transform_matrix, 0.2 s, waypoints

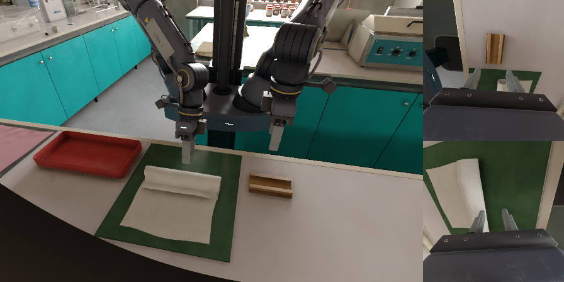R 468 -31 915, 26 -1 -97, -97 3 -26, 39. L 475 194 1022, 1 0 -100, 100 -2 1, 58. Base. Camera 959 114 1365, -78 -12 -61, -18 98 3
right matrix: -0.029 -0.966 0.257 0.468 -1.000 0.028 -0.008 -0.031 0.000 -0.257 -0.966 0.915; gripper: 0.039
left matrix: 0.024 1.000 0.007 0.475 1.000 -0.024 -0.004 0.194 -0.004 0.007 -1.000 1.022; gripper: 0.058
base: 0.000 0.000 0.000

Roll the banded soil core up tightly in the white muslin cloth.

right matrix: -0.028 -0.966 0.256 0.468 -1.000 0.027 -0.007 -0.031 -0.001 -0.256 -0.967 0.897
left matrix: 0.012 1.000 -0.003 0.471 1.000 -0.012 -0.003 0.200 -0.003 -0.003 -1.000 1.025; gripper: 0.061
base: 0.000 0.000 -0.001
